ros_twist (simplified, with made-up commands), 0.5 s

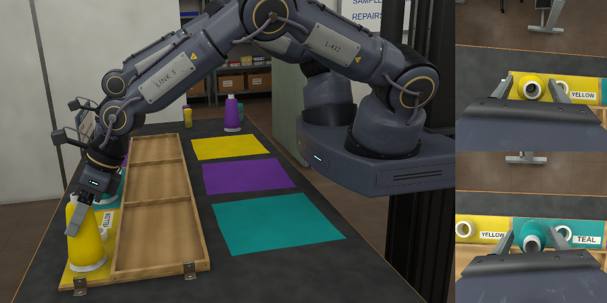R 723 -99 105, 34 3 -94, 13 -99 1, 74. L 727 209 106, 50 0 -87, -1 -100 0, 74. Base. Camera 552 972 470, -15 -94 -32, -98 18 -5

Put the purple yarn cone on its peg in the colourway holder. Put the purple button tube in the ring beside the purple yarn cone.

right_twist: {linear: {x: -0.038, y: -0.008, z: 0.102}, angular: {x: 0.00, y: 0.00, z: -0.01}}
right_gripper: {position: 0.064}
left_twist: {linear: {x: -0.092, y: -0.034, z: 0.098}, angular: {x: 0.00, y: 0.03, z: -0.06}}
left_gripper: {position: 0.074}
cmd_vel: {linear: {x: 0.000, y: 0.000}, angular: {z: 0.000}}
